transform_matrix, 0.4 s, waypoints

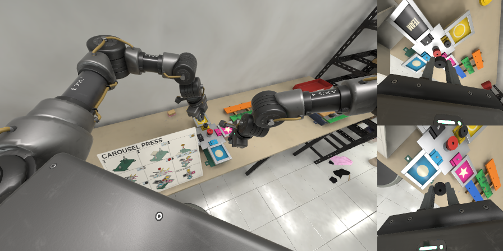R 504 -58 204, 31 14 -94, 92 19 33, 27. L 560 116 242, 23 -21 -95, 95 -15 26, 27. Base. Head 20 52. Camera 121 25 728, 58 21 -78, 34 -94 0
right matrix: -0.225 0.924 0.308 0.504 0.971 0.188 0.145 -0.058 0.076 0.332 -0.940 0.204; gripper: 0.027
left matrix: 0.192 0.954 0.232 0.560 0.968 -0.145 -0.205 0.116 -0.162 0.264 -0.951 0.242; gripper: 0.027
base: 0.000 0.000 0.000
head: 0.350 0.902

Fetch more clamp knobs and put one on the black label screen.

right matrix: -0.224 0.925 0.308 0.504 0.972 0.188 0.144 -0.058 0.076 0.331 -0.941 0.204; gripper: 0.000
left matrix: 0.165 0.986 -0.036 0.561 0.925 -0.168 -0.340 0.119 -0.341 0.023 -0.940 0.159; gripper: 0.000
head: 0.348 0.902
